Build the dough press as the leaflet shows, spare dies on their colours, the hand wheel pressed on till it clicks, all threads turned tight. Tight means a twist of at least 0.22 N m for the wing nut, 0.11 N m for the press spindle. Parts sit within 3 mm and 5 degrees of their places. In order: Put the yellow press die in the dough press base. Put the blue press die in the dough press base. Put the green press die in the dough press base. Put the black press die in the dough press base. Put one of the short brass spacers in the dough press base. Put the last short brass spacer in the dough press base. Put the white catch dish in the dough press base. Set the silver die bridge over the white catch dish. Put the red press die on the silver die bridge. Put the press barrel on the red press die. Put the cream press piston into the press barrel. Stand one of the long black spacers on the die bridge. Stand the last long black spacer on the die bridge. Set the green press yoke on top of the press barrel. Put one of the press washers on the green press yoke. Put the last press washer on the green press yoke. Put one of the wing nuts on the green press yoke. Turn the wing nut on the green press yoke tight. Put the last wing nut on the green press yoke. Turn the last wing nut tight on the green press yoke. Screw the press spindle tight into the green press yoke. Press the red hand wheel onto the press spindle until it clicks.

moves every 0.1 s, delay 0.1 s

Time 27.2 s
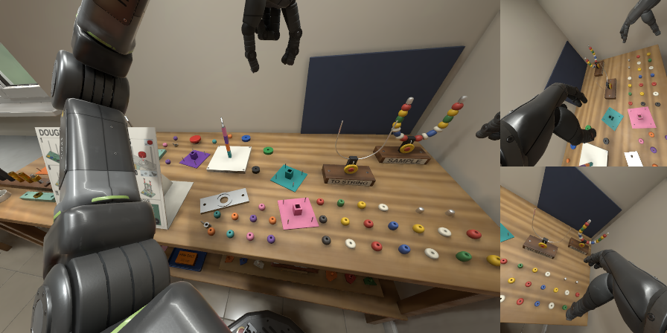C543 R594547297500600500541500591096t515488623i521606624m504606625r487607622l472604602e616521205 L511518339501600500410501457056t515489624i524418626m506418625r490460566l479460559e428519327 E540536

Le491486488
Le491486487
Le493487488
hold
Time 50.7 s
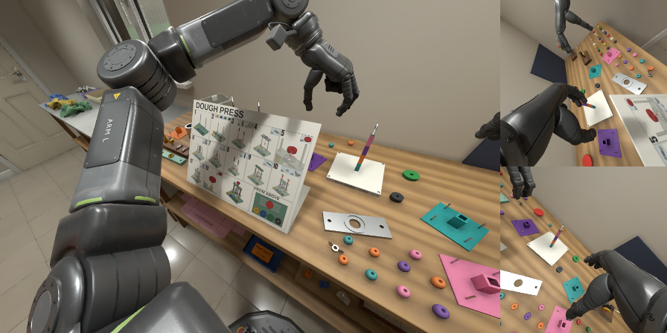C543 R594547297500600500541500591096t515488623i521606624m504606625r487607622l472604602e613521207 L544547348507599513411500545056t515488624i524418625m507418625r490459566l479460559e447518334 E540536

B508438520
B508441519
B508447517
B507452515
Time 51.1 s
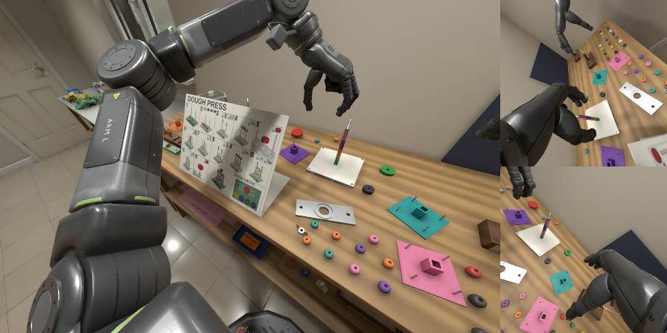C543 R594547297500600500541500591096t515488623i521606624m504606625r487607622l472604602e613521207 L543547348507599513411500545056t515488624i524418625m507418625r490459566l479460559e447518334 E540536

B506458513
B504466511
B503474508
B502482506
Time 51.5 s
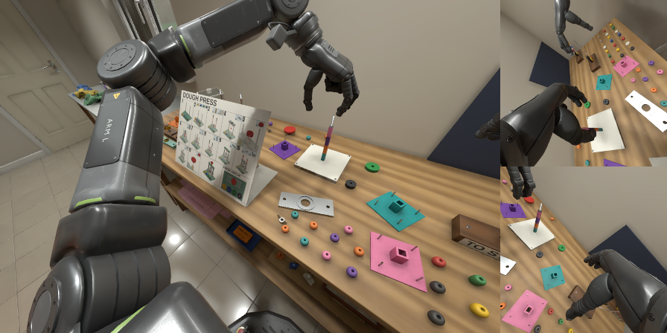C543 R593548297500600500541500591096t515488623i521606624m504606625r487607622l472604602e614521206 L543547348506599513411500545056t515488624i524418625m507418625r490459566l479460559e448518333 E540536

B501491503
hold
hold
hold
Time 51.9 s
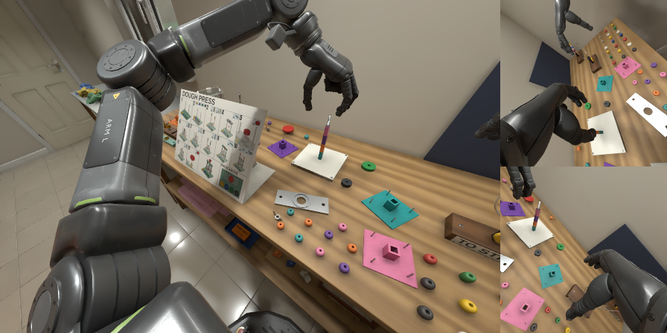C543 R593547297500600500541500591096t515488623i521606624m504606625r487607622l472604602e616521206 L543547348507599513411500545056t515488624i524418625m507418625r490459566l479460559e449518332 E540536

hold
hold
L507505500500497500500t500499500i500501500
L514513502500493500500m500501500
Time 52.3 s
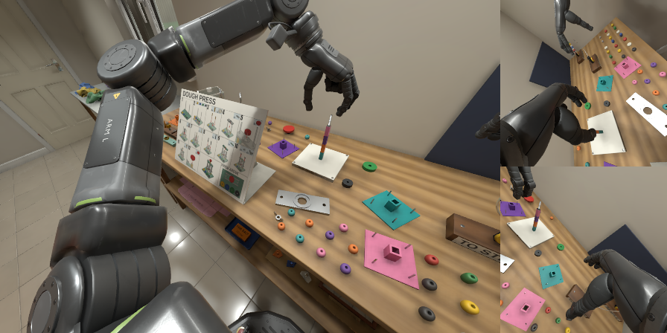C543 R594547297500600500541500591096t515488623i521606624m504606625r487607622l472604602e616521205 L544548348507599513411500545056t515488624i524418625m507418625r490459566l479460559e449518332 E540536

L524524504501488500500
L531530505501484500500
L536534505501482500500e525499500
L538535505501481500500e530497498
